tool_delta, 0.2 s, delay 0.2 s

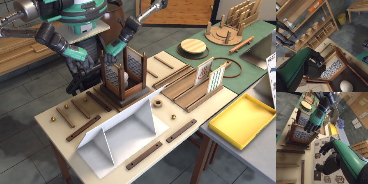R -240 658 864, -1 100 1, 96 1 29, 38, tips 15 21 124, 24 73 125, 6 73 125, -10 40 66, -21 39 59. L -124 740 1027, -5 100 2, 87 3 49, 0, tips 18 -43 122, 22 -60 124, 4 -56 121, -10 -41 66, -22 -39 60. Base. Camera 980, 0 67 74, 100 -1 0

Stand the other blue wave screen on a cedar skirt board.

R500500500500500500501t500500500i500500499m499500499r500500500l500500500 L500500487500500500505t500503500i500497500m500497500r500500500l500500500 B500500500
